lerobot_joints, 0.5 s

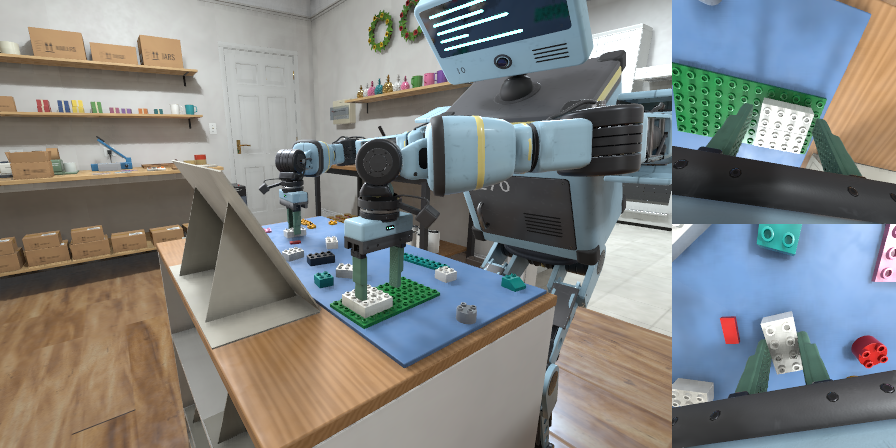R joints 104 72 -74 96 -96 89 31, 498 -470 36, 0 -1 -100, -13 -99 1, 30. L joints 124 5 -96 55 -86 85 -41, 635 35 61, 0 0 -100, 100 -2 0, 68. Torso joints 317. Base. Camera 1013 414 304, -59 -77 -24, -79 61 -2
{"right_j1.pos": 104.2, "right_j2.pos": 72.2, "right_j3.pos": -74.3, "right_j4.pos": 95.8, "right_j5.pos": -96.3, "right_j6.pos": 88.7, "right_j7.pos": 30.7, "right_grip.pos": 28, "left_j1.pos": 123.5, "left_j2.pos": 4.9, "left_j3.pos": -95.7, "left_j4.pos": 55.0, "left_j5.pos": -86.5, "left_j6.pos": 85.4, "left_j7.pos": -41.4, "left_grip.pos": 62, "t1.pos": 316.9, "forward.pos": 0.0, "left.pos": 0.0, "turn_left.pos": 0.0}

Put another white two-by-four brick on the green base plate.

{"right_j1.pos": 108.6, "right_j2.pos": 64.0, "right_j3.pos": -74.8, "right_j4.pos": 101.3, "right_j5.pos": -96.1, "right_j6.pos": 93.7, "right_j7.pos": 43.2, "right_grip.pos": 0, "left_j1.pos": 126.7, "left_j2.pos": 25.3, "left_j3.pos": -97.0, "left_j4.pos": 80.3, "left_j5.pos": -85.8, "left_j6.pos": 85.3, "left_j7.pos": -30.1, "left_grip.pos": 41, "t1.pos": 317.6, "forward.pos": 0.0, "left.pos": 0.0, "turn_left.pos": 0.0}
